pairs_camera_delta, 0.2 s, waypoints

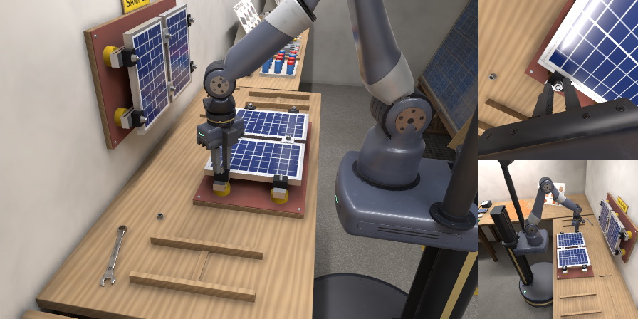R -44 15 953, -1 86 52, 75 -33 57, 20. Base. Camera 604, 1 -86 -52

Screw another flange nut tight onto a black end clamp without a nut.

position x=+0 y=+0 z=+0 rotation rx=+0.0 ry=+11.1 rz=+6.7 grip=-20 | base forward=+0 left=+0 turn_left=+0.0
